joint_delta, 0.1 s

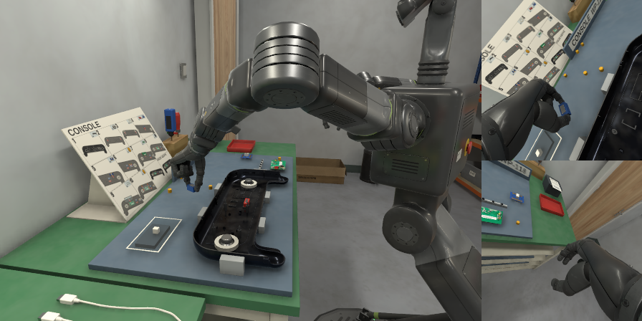R joints 113 79 -100 128 -110 72 -127, 419 -311 167, 1 0 -100, 100 0 1, 40, tips 15 19 124, 24 74 125, 6 74 125, -10 40 66, -22 39 59. L joints -13 114 -4 111 80 -30 39, 451 439 98, 1 0 -100, -100 -3 -1, 13, tips 15 -28 124, 15 -67 125, 6 -45 62, -10 -43 56, -22 -41 51. Torso joints 275. Base. Camera -178 872 428, 67 -67 -32, -71 -71 1

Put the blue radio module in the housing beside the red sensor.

R500500500500500500500499t500501500i500500500m500500500r500500500l501500499 L526481491513588512334487t503475491i504524491m500500500r500500500l500500500 B500500500
